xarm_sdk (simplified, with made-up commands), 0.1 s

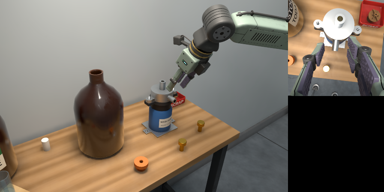R 679 152 220, 46 15 -88, 41 -91 6, 44. Base. Camera 50 493 584, 81 -30 -51, -33 -94 3
arm.set_servo_cartesian([679.2, 152.3, 219.7, 176.3, -28.5, 25.9])
arm.set_gripper_position(314)
base.move(0.0, 0.0, 0.0)

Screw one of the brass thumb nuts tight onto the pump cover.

arm.set_servo_cartesian([648.1, 146.3, 190.5, 175.0, -20.4, 32.2])
